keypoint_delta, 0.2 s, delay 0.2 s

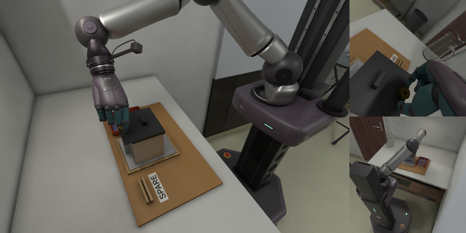R -135 343 385, -1 100 0, 46 0 -89, 21, tips 14 22 125, 15 72 125, 7 44 74, -10 40 66, -21 39 60. Camera 1240, 2 63 77, 100 -3 0

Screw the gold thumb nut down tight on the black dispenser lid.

R499501500491501475514501527t500507500i500494500m500500500r500500500l500500500
